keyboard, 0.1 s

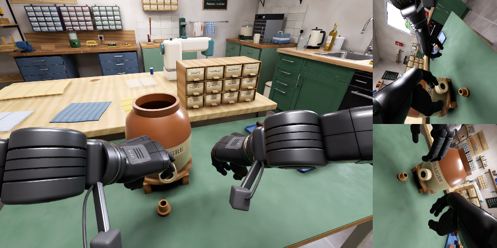R 105 327 328, 23 92 30, -70 -5 71, 14, tips 15 32 124, 23 61 125, 6 61 126, -10 40 66, -22 39 60. L -80 296 283, -14 87 47, -84 14 -52, 38, tips 15 -20 124, 24 -74 125, 7 -74 125, -10 -40 66, -22 -39 59. Base. Camera 468, 0 50 87, 100 1 0

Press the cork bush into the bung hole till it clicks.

R> d6 r2 w1 k2 e3 j1 L> d4 f17 s1 i1 e2 j2 x1
